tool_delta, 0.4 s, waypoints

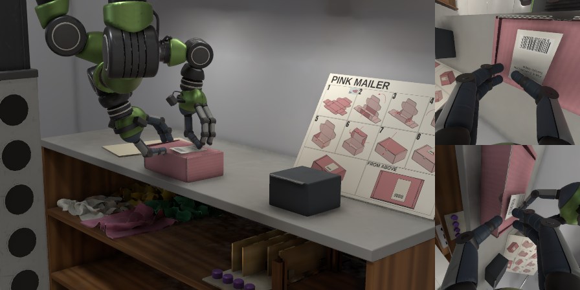R -140 381 1761, 64 55 54, 24 -81 54, 16, tips 0 -17 146, 12 16 146, -12 16 146. L -42 388 1816, 24 86 -46, -60 50 63, 12, tips 0 15 145, 12 -15 146, -12 -15 147. Base. Camera 476, 0 21 98, 100 0 0

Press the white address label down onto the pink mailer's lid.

R514461515494499531500t500500500i500500500m500500500 L502505505500501499519t500519504i500500500m500500500 B500500500
